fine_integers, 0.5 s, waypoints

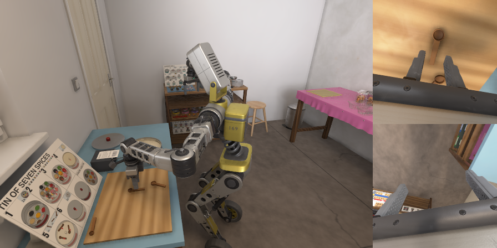R 330 -340 1077, 0 0 -100, 53 85 0, 110. L 312 461 855, -1 0 -100, 48 -88 0, 36. Base. Camera -204 1027 1508, 36 -83 -43, -92 -38 -4
32991,-34001,107721,8566,30198,-14,11000,31223,46107,85481,-30394,-7802,71,3578,0,0,0

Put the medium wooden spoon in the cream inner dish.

32980,-33988,107705,8566,30198,-16,11000,31134,46100,82437,-30436,-7792,-90,3578,-37,-1,1
